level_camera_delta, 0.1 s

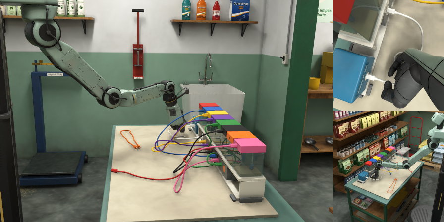R 106 529 1808, 33 63 71, 3 74 -67, 5, tips 22 39 129, 24 74 130, 8 52 88, -13 48 79. Base. Camera 595, 0 24 97, 100 -2 0

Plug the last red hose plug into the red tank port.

R480496493500500500499t500500500i500499500m500500501r500500499 B500500500
